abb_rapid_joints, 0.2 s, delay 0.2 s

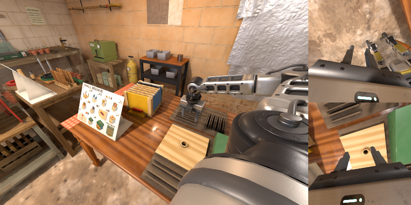R joints 80 102 -99 108 -104 71 -91, 286 -540 210, 3 -16 -99, -98 -18 0, 64. L joints 96 50 -92 112 -85 91 23, 410 190 328, 0 0 -100, -63 -77 0, 34. Torso joints 464. Base. Head -46 36. Camera 101 -63 641, 57 -58 -58, -72 -70 0
T_ROB_R: MoveAbsJ [80.0,102.0,-99.1,107.8,-103.5,71.1,-90.9], vmax, fine, tool0;
T_ROB_R: g_MoveTo 63.8;
T_ROB_L: MoveAbsJ [96.4,49.5,-91.6,111.6,-84.9,91.4,22.8], vmax, fine, tool0;
T_ROB_L: g_MoveTo 33.7;
Set_torso [463.6];
Set_base [0.0,0.0,0.0];
Set_head [-45.9,35.5];

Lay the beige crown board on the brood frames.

T_ROB_R: MoveAbsJ [72.3,97.3,-108.0,106.5,-102.5,55.5,-88.4], vmax, fine, tool0;
